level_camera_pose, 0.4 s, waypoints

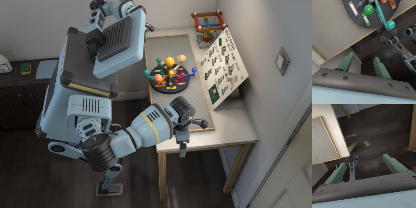R 71 978 605, 0 100 0, 11 0 -99, 110. L -122 1100 1376, 0 100 0, -63 0 -78, 60. Base. Camera 1299, -2 77 63, 100 3 0
R518745401500600500511500401110 L470775594500600500437500422060 B500500500

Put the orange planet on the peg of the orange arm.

done
